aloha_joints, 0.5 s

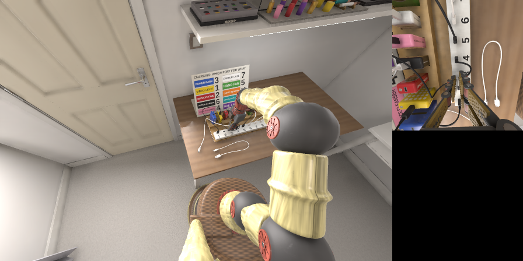R joints 6 -15 67 79 2 50 -113, 508 -38 70, -2 3 -100, -96 -27 1, 7. Torso joints 119. Base. Camera 43 191 814, 51 0 -86, 1 -100 0
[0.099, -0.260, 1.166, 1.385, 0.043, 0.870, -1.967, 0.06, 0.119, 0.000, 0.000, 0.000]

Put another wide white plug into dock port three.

[0.104, -0.272, 1.191, 1.366, 0.053, 0.879, -1.978, 0.20, 0.119, 0.000, 0.000, 0.000]
